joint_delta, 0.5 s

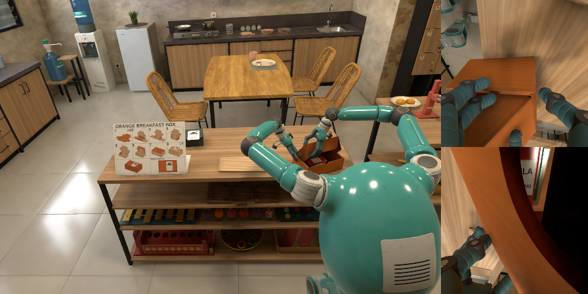R joints 124 49 -88 89 -65 60 49, 543 30 926, 2 42 -91, -98 -18 -10, 63, tips 0 -40 146, 12 39 147, -12 41 147. L joints 109 58 -80 77 -55 72 37, 573 91 886, -14 -50 -85, 99 -4 -15, 62, tips 0 42 145, 12 -41 147, -12 -33 145. Torso joints 388. Base. Camera -696 617 1813, 84 -7 -54, -12 -99 -6

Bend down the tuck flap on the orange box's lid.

R485504519419583612432485t500504500i500500500m500497500 L496500500502498496498507t500500500i500500500m500489501 B500500500
